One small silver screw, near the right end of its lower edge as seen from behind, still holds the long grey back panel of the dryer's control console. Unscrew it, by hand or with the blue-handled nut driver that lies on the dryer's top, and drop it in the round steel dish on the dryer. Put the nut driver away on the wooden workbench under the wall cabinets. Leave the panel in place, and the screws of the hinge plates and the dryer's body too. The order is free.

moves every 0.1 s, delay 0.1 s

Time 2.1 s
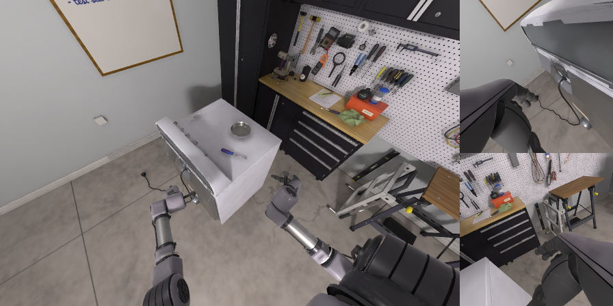C555 R568674333482566573597524503096t515488623i526605624m505606625r484606622l460602603e597648232 L429713321500600500562500422096t515512623i526395624m505394625r484394622l460398603e460635226 E462555

hold
L499501499
L495502497501498500500
L488505492502495500500
L480509486504492501500
L472512479506489501500
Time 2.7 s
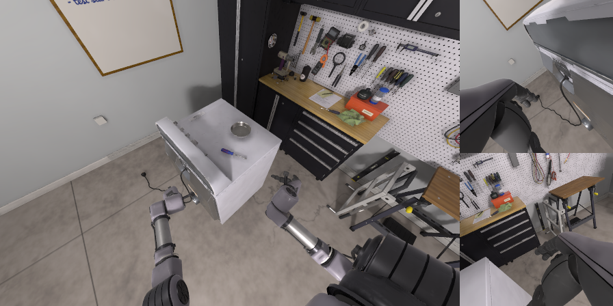C555 R568674333482566573597524503096t515488623i526605624m505606625r484606622l460602603e597648232 L427714319500600501565501424096t515512623i526395624m505394625r484394622l460398603e459636224 E462555

L465514472507486501500
L458515464509484502500
L453514457511483503500
L450513450513482504500
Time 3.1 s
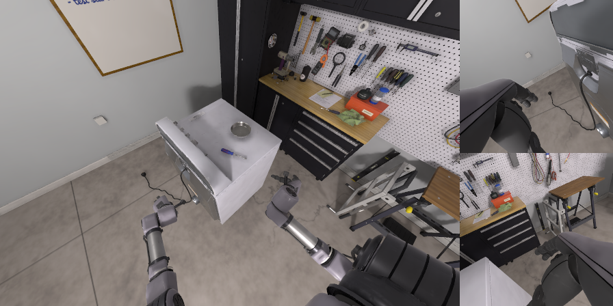C555 R568674333482566573597524503096t515488623i526605624m505606625r484606622l460602603e598648232 L413719309497599511578509438096t515512623i526395624m505394625r484394622l460398603e457642215 E462555

L449509445515483505500
L448505437517483506500
L451498432519485506500
L457490432520489506500
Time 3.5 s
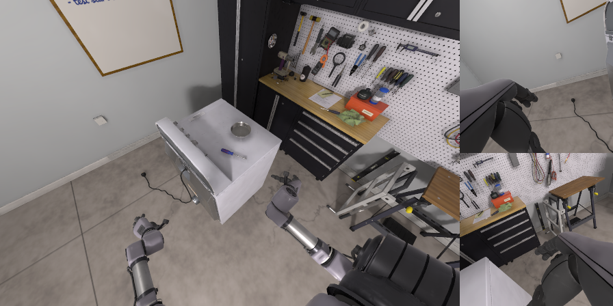C555 R568675333481566573597524503096t515488623i526605624m505606625r484606622l460602603e598648232 L391723286486594530589525463096t515512623i526395624m505394625r484394622l460398603e454650195 E462555

L463482432521493506500
L468472432521499507500
L474462434518507509500
L479455442510517514500
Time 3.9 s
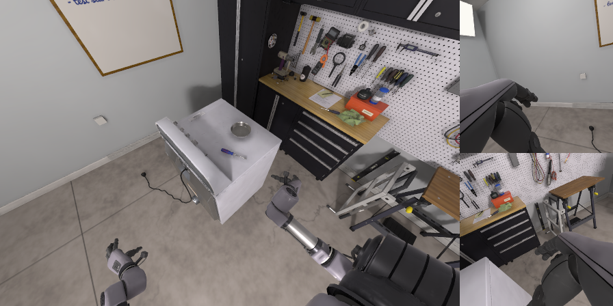C555 R568674333481566573597524503096t515488623i526605624m505606625r484606622l460602603e598648232 L374715258474580554589541483096t515512623i526395624m505394625r484394622l460398603e451653166 E462555

L483452454500525520500
L489452464492530524500
L498455471489532525500
L508460474486535524500
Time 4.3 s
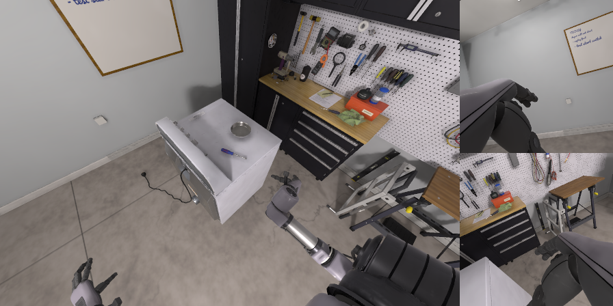C555 R568675333481566573597524503096t515488623i526605624m505606625r484606622l460602603e598648232 L367695238474571565566562458096t515512623i526395624m505394625r484394622l460398603e440641138 E462555

L517466476484537522500
L524473477483538519500
L529478476483538517500
L532483473482538514500
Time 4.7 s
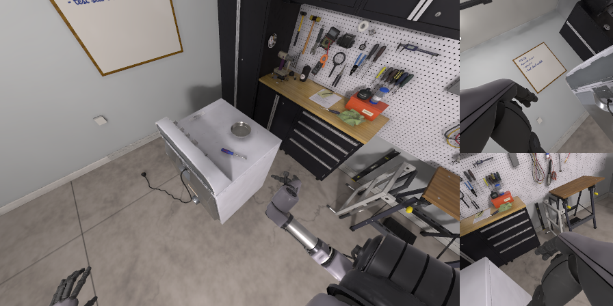C555 R568675333481566573597524503096t515488623i526605624m505606625r484606622l460602603e598648232 L374681227484578560514562423096t515512623i526395624m505394625r484394622l460398603e427622122 E462555

L534487470481538511500
L534490468480537509500
L531491467481534507500
L527492466482532506500
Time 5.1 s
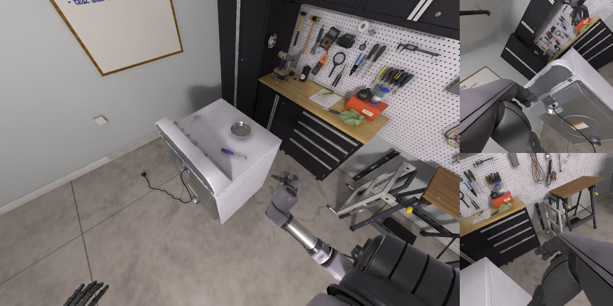C555 R568675333482566573597524503096t515488623i526605624m505606625r484606622l460602603e598648232 L389676214497591541459537417096t515512623i526395624m505394625r484394622l460398603e415599116 E462555

L524492465482530504500
L521492466483528503500
L517492468484525502500
L513492471486522502500
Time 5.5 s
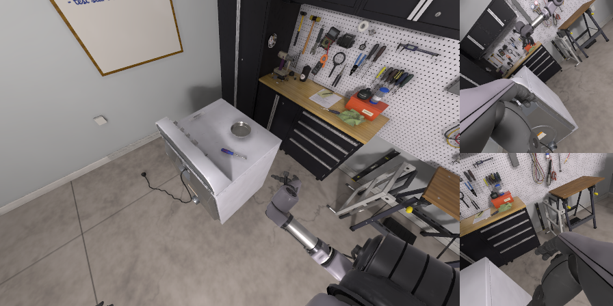C555 R568675333482566573597524503096t515488623i526605624m505606625r484606622l460602603e598648232 L400673199504599516425514436096t515512623i526395624m505394625r484394622l460398603e407581119 E462555

L510492476488518501500
L507493481490514500500
L505494485493511500500
L504495489495507500500
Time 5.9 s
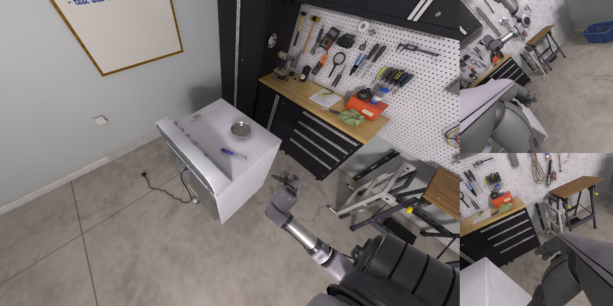C555 R568675333482566573597524503096t515488623i526605624m505606625r484606622l460602603e597648232 L405670188504600497410502457096t515512623i526395624m505394625r484394622l460398603e404574123 E462555

L501497494497504500500
L501499498
hold
hold
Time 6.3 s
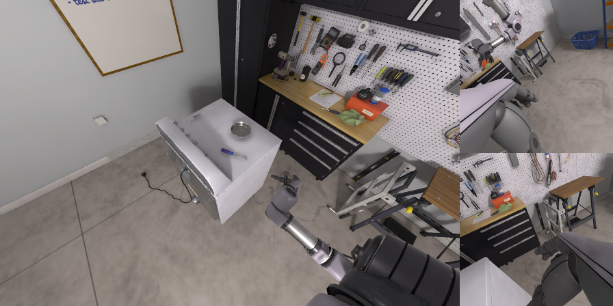C555 R568674333482566573597524503096t515488623i526605624m505606625r484606622l460602603e597648232 L406669185504600492407500464096t515512623i526395624m505394625r484394622l460398603e402570125 E462555

hold
hold
B501501497
B502504493
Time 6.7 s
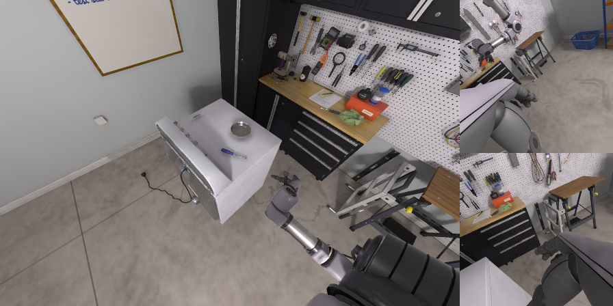C555 R568675333482566573597524503096t515488623i526605624m505606625r484606622l460602603e597648232 L406669185504600492407500464096t515512623i526395624m505394625r484394622l460398603e402569125 E462555

B503507488
B503510482
B505512477
B506515473
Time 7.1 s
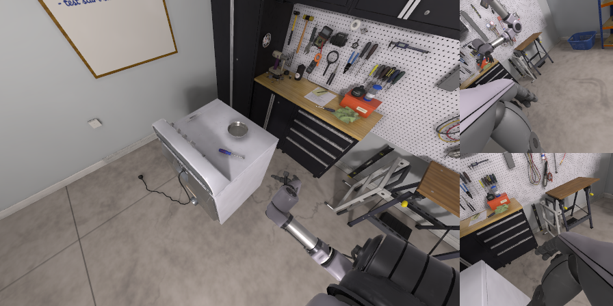C555 R568674333482566573597524503096t515488623i526605624m505606625r484606622l460602603e598648233 L406669185504600492407500464096t515512623i526395624m505394625r484394622l460398603e403569124 E462555

B507517468
B508519463
B510522459
B511524455
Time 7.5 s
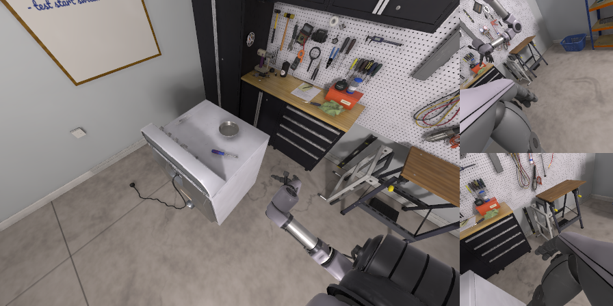C555 R568674333482566573597524503096t515488623i526605624m505606625r484606622l460602603e598648233 L406669185504600492407500464096t515512623i526395624m505394625r484394622l460398603e404569123 E462555

B512526451
B513529445
B514531441
B515533438
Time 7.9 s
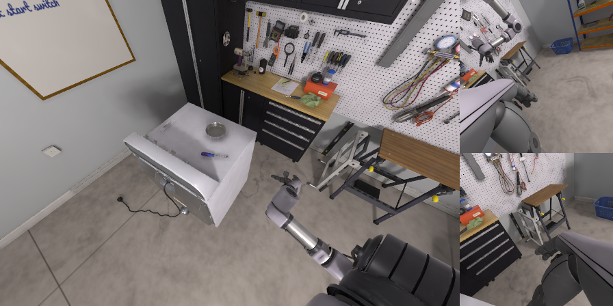C555 R568675333481566573597524503096t515488623i526605624m505606625r484606622l460602603e599648234 L406669185504600492407500464096t515512623i526395624m505394625r484394622l460398603e405569123 E462555

L500500500 B516535434
B517536431
B518538428
B519540425
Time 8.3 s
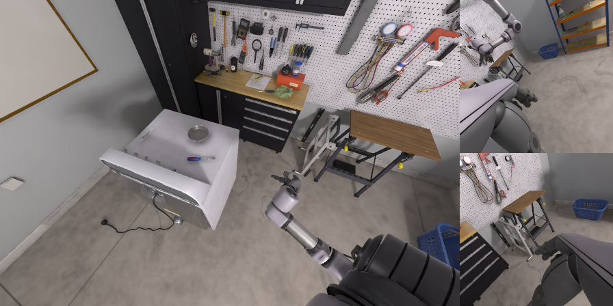C555 R568674333481566573597524503096t515488623i526605624m505606625r484606622l460602603e599648235 L406669184504600492407500464096t515512623i526395624m505394625r484394622l460398603e406568123 E462555

B520541423
B520542420
B521543417
B521543416
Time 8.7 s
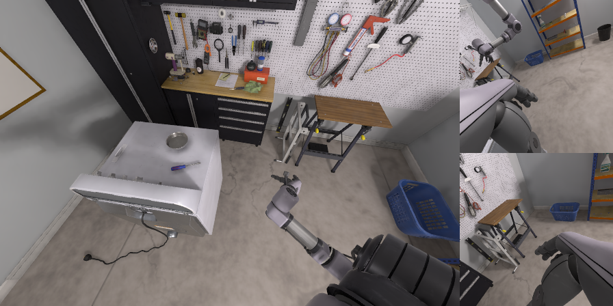C555 R568675333481566573597524503096t515488623i526605624m505606625r484606622l460602603e599648235 L406669184504600492407500464096t515512623i526395624m505394625r484394622l460398603e406568123 E462555

B522544414
B522545413
B522546413
B523547411
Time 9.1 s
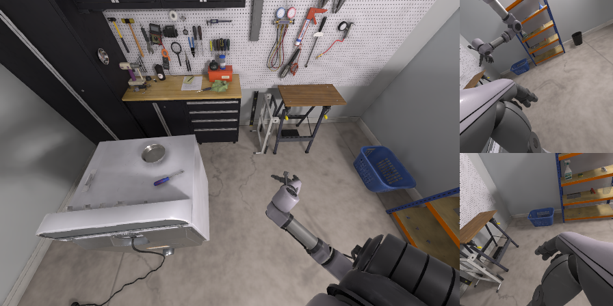C555 R568675333481566573597524503096t515488623i526605624m505606625r484606622l460602603e599648235 L406669184504600492407500464096t515512623i526395624m505394625r484394622l460398603e406568123 E462555

B523547410
B523546411
B523546411
B523547411
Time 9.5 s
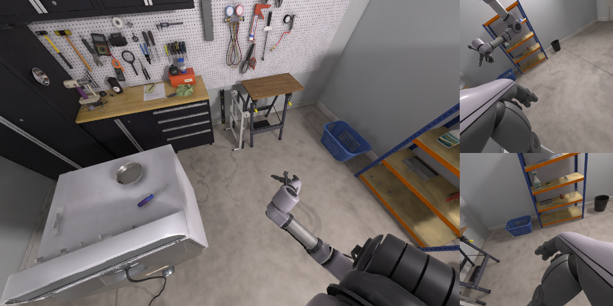C555 R568674333481566573597524503096t515488623i526605624m505606625r484606622l460602603e599648235 L406669184504600492407501464096t515512623i526395624m505394625r484394622l460398603e407568123 E462555

B522546412
B523546411
B523546412
B522545414
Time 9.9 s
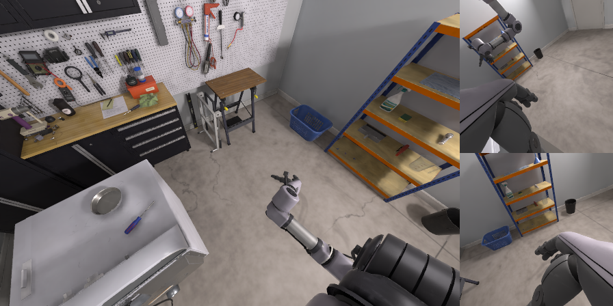C555 R568674333481566573597524503096t515488623i526605624m505606625r484606622l460602603e599648235 L406669184504600492407500464096t515512623i526395624m505394625r484394622l460398603e407568123 E462555

B521544417
B520542419
B520542420
B519540423
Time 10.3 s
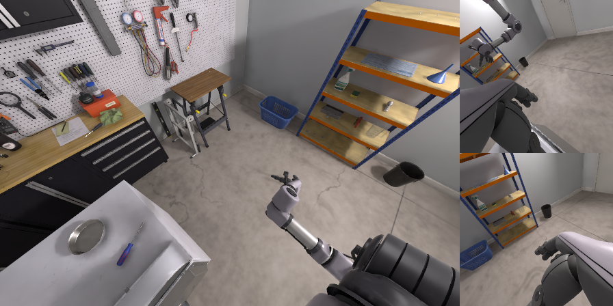C555 R568675333481566573597524503096t515488623i526605624m505606625r484606622l460602603e599648235 L406669184504600492407500464096t515512623i526395624m505394625r484394622l460398603e406568123 E462555

B519538426
B518538428
B517536432
B516535435
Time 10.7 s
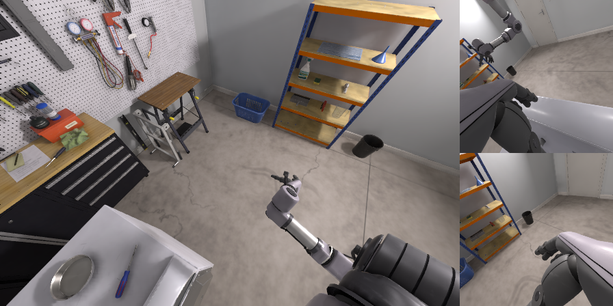C555 R568674333481566573597524503096t515488623i526605624m505606625r484606622l460602603e599648234 L406669184504600492407500464096t515512623i526395624m505394625r484394622l460398603e405568124 E462555

B515532438
B514530443
B512528448
B511526452
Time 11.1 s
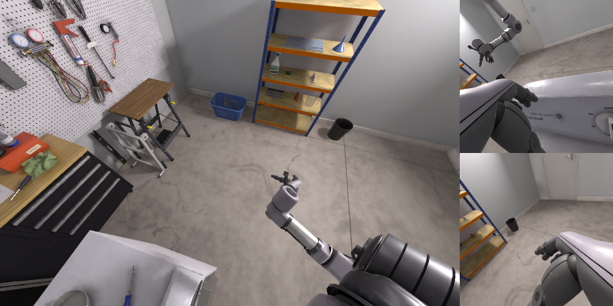C555 R568674333481566573597524503096t515488623i526605624m505606625r484606622l460602603e599648234 L406669184504600492407501464096t515512623i526395624m505394625r484394622l460398603e405568124 E462555

B510523456
B510521459
B508518465
B507516470
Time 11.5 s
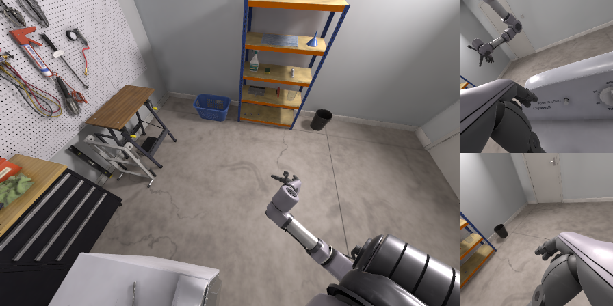C555 R568675333481566573597524503096t515488623i526605624m505606625r484606622l460602603e598648233 L406669184504600492407500464096t515512623i526395624m505394625r484394622l460398603e404568125 E462555

B506514474
B505511479
B503509484
B502506489
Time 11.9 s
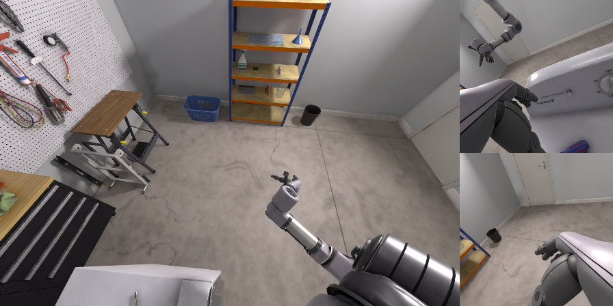C555 R568675333482566573597524503096t515488623i526605624m505606625r484606622l460602603e598648232 L406669184504600492407500464096t515512623i526395624m505394625r484394622l460398603e402568125 E462555

B501503494
hold
hold
hold
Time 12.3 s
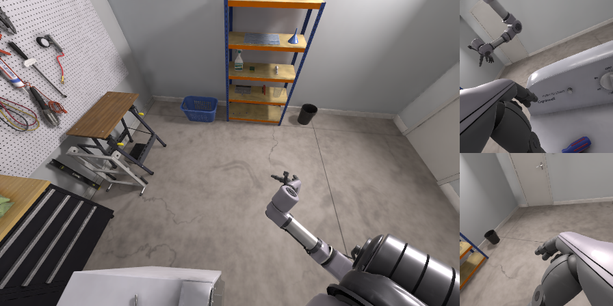C555 R568674333482566573597524503096t515488623i526605624m505606625r484606622l460602603e597648232 L406669184504600492407500464096t515512623i526395624m505394625r484394622l460398603e401568126 E462555

hold
E501500
E513501
E536503
E567505
E597507
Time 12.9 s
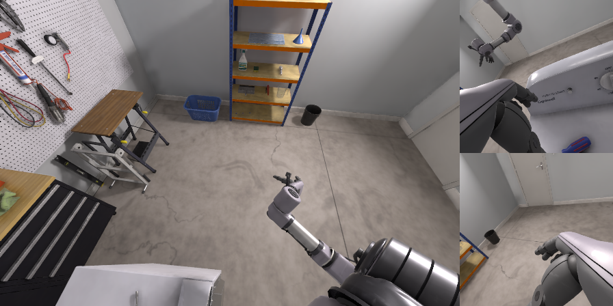C555 R573674330485566574597524498096t515488623i526605624m505606625r484606622l460602603e597648227 L404669189503600492405500468096t515512623i526395624m505394625r484394622l460398603e397568131 E464555

E625509
E646511
E660512
E666513
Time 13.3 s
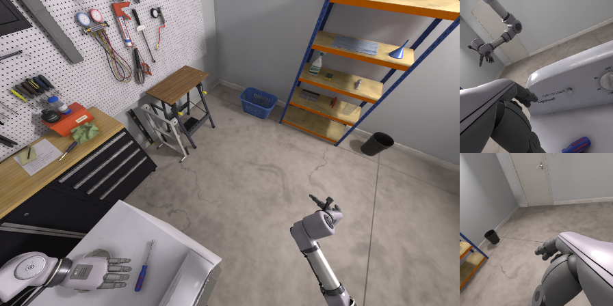C557 R610674286520566572586524454096t515488623i526605624m505606625r484606622l460602603e586648184 L396668237499600491401500514096t515512623i526395624m505394625r484394622l460398603e363567189 E491557

E663513
E653512
E635510
E609508
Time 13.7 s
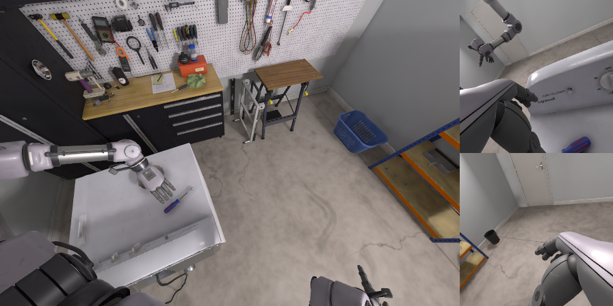C560 R621673204562566543537524410096t515488623i526605624m505606625r484606622l460602603e537647141 L425667303494600494433500574096t515512623i526395624m505394625r484394622l460398603e368566286 E531560

E579506
E546504
hold
hold
